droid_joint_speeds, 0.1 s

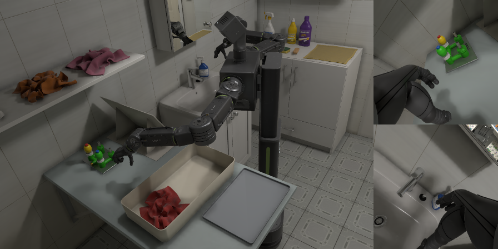R joints 92 130 -82 127 -100 64 -155, 273 -536 206, 0 0 -100, 90 -43 0, 81, tips 13 -10 103, 18 89 104, 3 90 105, -11 90 102, -24 88 86. L joints 109 87 -120 90 87 -36 6, 517 517 121, 10 0 -99, -99 -1 -10, 55, tips 13 -6 104, 20 -73 105, 6 -73 105, -8 -34 56, -18 -33 50. Torso joints 743. Base. Camera -193 1453 1038, 31 -77 -55, -95 -29 -11

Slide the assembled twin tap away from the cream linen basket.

done
